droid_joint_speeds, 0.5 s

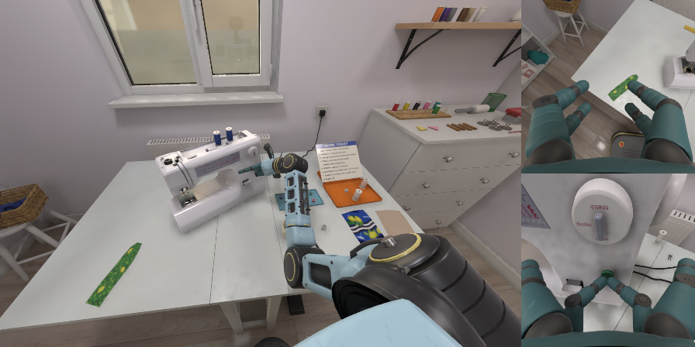R joints 25 -2 33 95 25 -71 46, 627 -377 905, 85 14 -51, 17 -99 1, 112, tips 19 -92 115, 19 92 115, -19 5 129, -19 -9 131. L joints 115 81 -95 134 -107 80 -32, 471 290 1081, 64 5 -77, 9 -100 0, 51, tips 19 34 131, 19 -33 131, -19 -33 131, -19 33 131. Torso joints 664. Base. Head -34 40. Camera 119 -48 1374, 63 -43 -64, -57 -82 0

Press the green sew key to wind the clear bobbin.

[0.00, 0.00, 0.00, 0.00, 0.00, 0.00, 0.01, 0.00, 0.000, 0.000, 0.000, 0.000, 0.000, 0.000, 0.000, 0.014, 0.005, 0.000, 0.000, 0.000, 0.00, 0.00, 0.00, 0.00, 0.00, 0.00, 0.00, 0.55, 0.000, 0.000, 0.000, 0.000, 0.000, 0.000, 0.000, 0.000, 0.000, 0.000, 0.000, 0.000, 0.000, 0.000, 0.000, 0.000, 0.00, 0.00]
